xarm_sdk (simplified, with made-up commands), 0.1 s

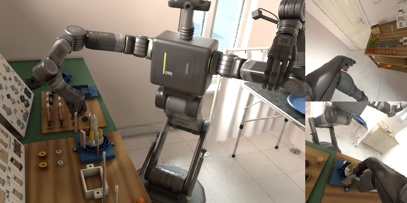R 472 -297 159, -1 1 -100, -42 91 1, 5, tips 15 37 124, 24 57 125, 6 58 124, -10 43 56, -22 41 51. L 420 396 477, 0 0 -100, -100 0 0, 96, tips 15 12 123, 21 -106 124, 4 -106 125, -13 -107 122, -28 -104 102. Base. Camera 1345 381 816, -82 -32 -47, -40 91 8
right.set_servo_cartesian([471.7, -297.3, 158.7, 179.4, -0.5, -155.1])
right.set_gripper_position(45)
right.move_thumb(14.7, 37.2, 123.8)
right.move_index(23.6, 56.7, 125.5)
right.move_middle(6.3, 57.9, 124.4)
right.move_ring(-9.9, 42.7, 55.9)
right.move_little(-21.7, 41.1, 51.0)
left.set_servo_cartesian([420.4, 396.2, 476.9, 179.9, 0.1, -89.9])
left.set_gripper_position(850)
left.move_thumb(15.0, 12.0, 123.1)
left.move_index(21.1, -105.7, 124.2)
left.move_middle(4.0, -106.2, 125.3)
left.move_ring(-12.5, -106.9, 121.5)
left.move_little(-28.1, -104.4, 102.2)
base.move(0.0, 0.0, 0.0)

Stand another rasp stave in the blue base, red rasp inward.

right.set_servo_cartesian([476.5, -270.1, 138.6, 179.1, -0.3, -157.5])
right.set_gripper_position(0)
right.move_thumb(16.6, 52.9, 118.0)
right.move_index(21.9, 48.7, 122.5)
right.move_middle(5.8, 51.0, 121.4)
right.move_ring(-10.0, 43.0, 55.8)
right.move_little(-21.0, 40.3, 51.7)
left.set_servo_cartesian([420.7, 396.4, 477.0, 179.9, 0.0, -90.0])
